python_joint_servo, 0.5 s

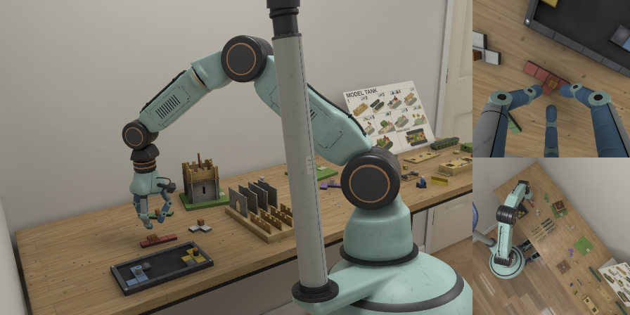R joints -42 35 85 -9 52 -40, 404 373 70, 0 0 -100, 6 100 0, 31, tips 0 -23 146, 20 11 146, -20 12 146. Torso joints 209. Base. Camera -702 658 607, 85 -43 -31, -46 -88 -5
arm.servo_j([-0.726, 0.606, 1.491, -0.155, 0.915, -0.703])
arm.gripper.move(0.031)
arm.move_thumb(0.000, -0.023, 0.146)
arm.move_index(0.020, 0.011, 0.146)
arm.move_middle(-0.020, 0.012, 0.146)
torso.move(0.209)
base.move(0.000, 0.000, 0.000)

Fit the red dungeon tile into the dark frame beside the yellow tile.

arm.servo_j([-0.727, 0.633, 1.520, -0.162, 0.850, -0.689])
